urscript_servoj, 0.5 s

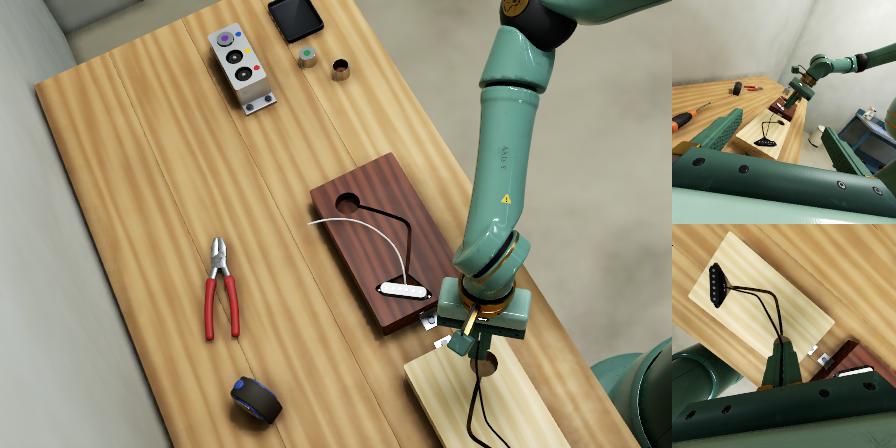R joints 41 36 -79 89 -149 66 -16, 405 -158 985, 16 19 -97, 81 -59 2, 2. L joints 8 39 -32 71 -61 76 -126, 376 190 1086, 24 -97 -7, -94 -25 24, 110. Torso joints 616. Camera 609 180 2171, -8 -45 -89, -91 40 -12
servoj([0.7201, 0.6348, -1.3792, 1.5500, -2.6073, 1.1590, -0.2777]) # right
rq_move(251) # right
servoj([0.1351, 0.6743, -0.5512, 1.2471, -1.0655, 1.3340, -2.1912]) # left
rq_move(0) # left
set_torso([0.616])

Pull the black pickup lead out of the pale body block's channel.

servoj([0.6061, 0.7164, -1.3438, 1.6143, -2.6136, 0.9596, -0.2808]) # right
rq_move(255) # right
servoj([0.1340, 0.6748, -0.5509, 1.2491, -1.0654, 1.3323, -2.1902]) # left
